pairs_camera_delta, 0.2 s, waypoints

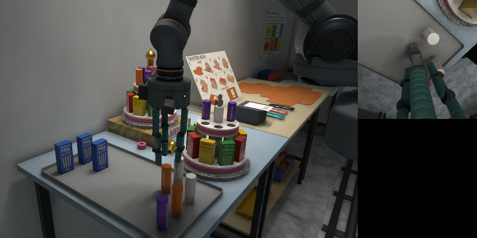R -30 93 713, -4 94 35, 71 -22 67, 42. Base. Camera 447, 4 -94 -34

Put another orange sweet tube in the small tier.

position x=+0 y=+4 z=+2 rotation rx=+0.0 ry=+0.0 rz=+0.1
